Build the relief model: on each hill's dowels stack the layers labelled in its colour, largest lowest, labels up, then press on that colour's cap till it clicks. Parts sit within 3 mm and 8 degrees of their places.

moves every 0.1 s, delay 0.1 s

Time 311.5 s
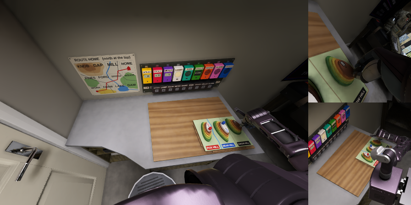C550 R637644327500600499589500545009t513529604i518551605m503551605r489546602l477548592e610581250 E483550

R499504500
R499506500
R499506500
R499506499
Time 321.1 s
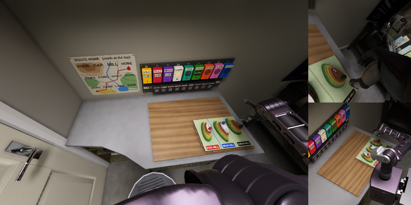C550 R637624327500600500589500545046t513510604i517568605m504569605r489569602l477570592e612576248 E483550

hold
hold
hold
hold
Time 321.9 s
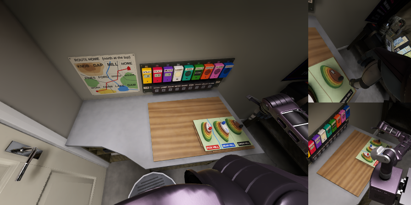C550 R637620327500600500589500545046t513510604i517568605m504569605r489569602l477570592e612576247 E483550

hold
hold
hold
hold
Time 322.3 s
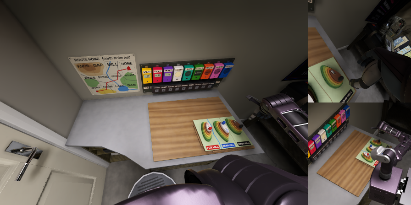C550 R637620327500600500589500545046t513510604i517568605m504569605r489569602l477570592e612576247 E483550

done
